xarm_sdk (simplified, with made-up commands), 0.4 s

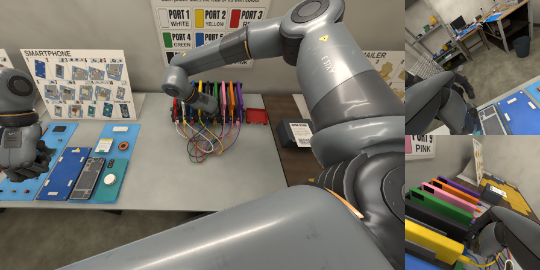R 534 -174 92, 22 -8 -97, -40 -92 -1, 0, tips 16 41 123, 24 58 125, 6 54 124, -13 42 59. L 407 360 176, 2 9 -100, 98 -22 0, 8, tips 18 -29 108, 25 -63 109, 6 -44 75, -13 -40 66. Base. Head -17 56. Camera 117 -21 579, 53 -17 -83, -30 -95 0
right.set_servo_cartesian([534.3, -173.8, 92.3, -179.1, -13.5, -23.8])
right.set_gripper_position(0)
right.move_thumb(15.7, 40.5, 122.8)
right.move_index(24.5, 57.9, 125.0)
right.move_middle(5.6, 54.2, 123.5)
right.move_ring(-13.4, 41.7, 58.8)
left.set_servo_cartesian([406.6, 359.8, 175.6, -179.9, -5.1, 77.2])
left.set_gripper_position(75)
left.move_thumb(17.6, -28.7, 108.0)
left.move_index(25.4, -63.2, 108.8)
left.move_middle(5.6, -44.0, 74.7)
left.move_ring(-13.1, -40.0, 66.3)
base.move(0.0, 0.0, 0.0)
head.move(-17.4, 56.4)

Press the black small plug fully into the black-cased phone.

right.set_servo_cartesian([535.7, -174.2, 92.3, -179.1, -13.5, -23.8])
right.set_gripper_position(165)
right.move_thumb(16.9, 29.1, 123.7)
right.move_index(25.4, 63.6, 125.1)
right.move_middle(5.6, 65.6, 125.2)
right.move_ring(-13.4, 40.5, 66.7)
left.set_servo_cartesian([406.9, 359.8, 175.5, -179.9, -5.1, 77.2])
left.set_gripper_position(70)
left.move_thumb(17.5, -28.8, 107.9)
left.move_index(25.0, -62.4, 108.7)
left.move_middle(5.6, -43.3, 74.6)
left.move_ring(-13.3, -40.4, 66.0)
base.move(-0.2, 0.0, 0.0)
